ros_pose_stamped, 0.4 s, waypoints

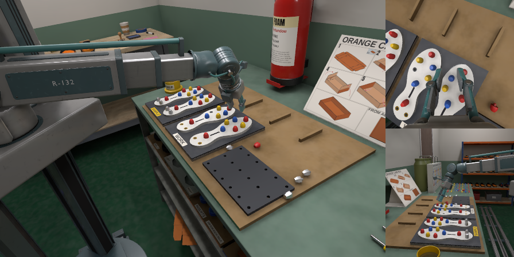R 455 539 96, -5 49 -87, 99 -7 -10, 32. Base. Camera 740 -208 525, -46 70 -54, 87 47 -12
pose: {position: {x: 0.4554, y: 0.5388, z: 0.0958}, orientation: {x: -0.717, y: -0.649, z: -0.150, w: 0.204}}
gripper: {position: 0.0320}
base: {forward: 0.0000, left: 0.0000, turn_left: 0.000}

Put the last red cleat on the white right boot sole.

pose: {position: {x: 0.5272, y: 0.4574, z: 0.0903}, orientation: {x: -0.720, y: -0.523, z: -0.359, w: 0.283}}
base: {forward: 0.0001, left: 0.0000, turn_left: 0.000}
